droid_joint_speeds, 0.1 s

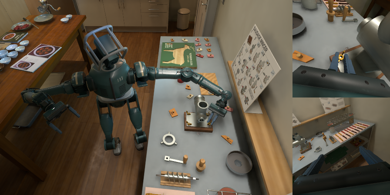R joints 97 86 -64 123 -67 51 -2, 432 -239 339, 66 64 -40, 70 -72 0, 110. L joints 85 79 -102 40 -25 86 -101, 440 600 73, 47 -65 -60, -81 -59 0, 16. Torso joints 310. Base. Camera 1080 74 1118, -68 11 -73, 21 98 -5

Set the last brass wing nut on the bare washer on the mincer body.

[0.00, 0.00, 0.00, 0.00, 0.00, 0.00, 0.00, 0.00, 0.00, 0.01, -0.01, 0.04, -0.06, -0.04, 0.01, 0.91, 0.000, 0.000, 0.000, 0.00]
